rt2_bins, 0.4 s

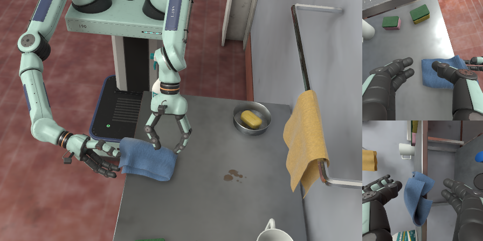R 823 81 885, 28 94 -17, -5 -17 -98, 100, tips 0 -62 176, 15 60 178, -15 60 178. L 831 269 1033, 51 4 -86, -13 -98 -13, 44, tips 0 34 177, 15 -32 178, -15 -33 178. Camera 1563 322 2033, -64 -2 -77, -8 100 5

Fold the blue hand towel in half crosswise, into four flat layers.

0 130 160 129 128 126 129 89 128 128 128 128 128 128 128 128 128 128 128 128 128 128 128 181 128 128 128 128 128 128 128 128 128
